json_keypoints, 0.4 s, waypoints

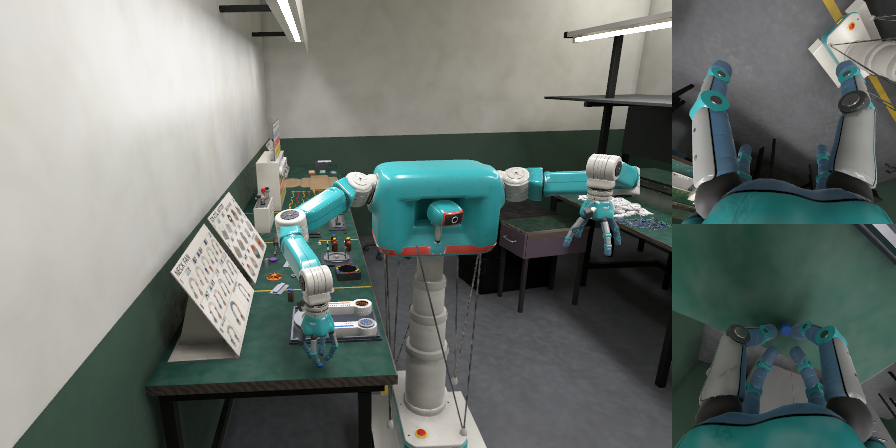R 544 -417 838, 0 1 -100, 27 96 0, 25, tips 0 -20 123, 19 0 123, 0 19 123, -19 0 123. L 394 360 1071, 0 0 -100, 0 -100 0, 126, tips 0 73 123, 73 0 123, 0 -73 123, -73 0 123. Base. Camera 1579 -392 1516, -96 3 -30, 3 100 -2
{"right": {"points": [543.6, -417.5, 957.9, 537.5, -438.6, 837.8, 549.5, -395.1, 838.0], "thumb": [0.0, -19.6, 123.2], "index": [18.9, 0.0, 123.2], "middle": [0.0, 19.0, 123.1], "ring": [-19.1, 0.0, 123.2]}, "left": {"points": [394.5, 359.6, 1191.0, 394.3, 286.5, 1070.9, 394.1, 432.6, 1071.0], "thumb": [0.0, 72.7, 123.1], "index": [72.8, 0.0, 123.1], "middle": [0.0, -72.8, 123.1], "ring": [-72.8, 0.0, 123.1]}, "base": [0.0, 0.0, 0.000]}

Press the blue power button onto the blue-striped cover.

{"right": {"points": [541.2, -415.0, 932.0, 534.9, -436.9, 812.1, 546.5, -393.5, 812.0], "thumb": [0.0, -19.2, 122.8], "index": [19.4, 0.0, 123.7], "middle": [0.0, 19.6, 123.6], "ring": [-19.7, 0.0, 123.7]}, "left": {"points": [394.3, 359.5, 1191.0, 394.2, 286.5, 1071.0, 394.0, 432.6, 1071.0]}, "base": [0.4, 0.0, -0.001]}
